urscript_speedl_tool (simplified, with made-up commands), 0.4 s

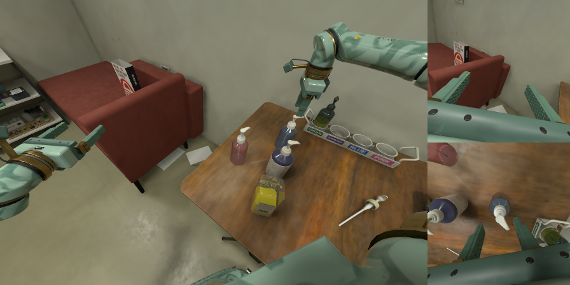R 316 341 478, 1 100 -1, 27 0 96, 52. L -371 297 319, 8 13 99, 100 2 -8, 100. Base. Head -20 48. Camera 558, 0 74 67, 100 0 0

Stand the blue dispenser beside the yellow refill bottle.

right: speedl(in_tool([0.002, 0.003, 0.046, 0.00, 0.00, 0.11]), a=5)
right: rq_move(124)
left: speedl(in_tool([0.000, 0.000, 0.000, 0.00, 0.00, 0.00]), a=5)
left: rq_move(22)
set_base([0.000, 0.000, 0.000])
set_head([0.00, 0.00])
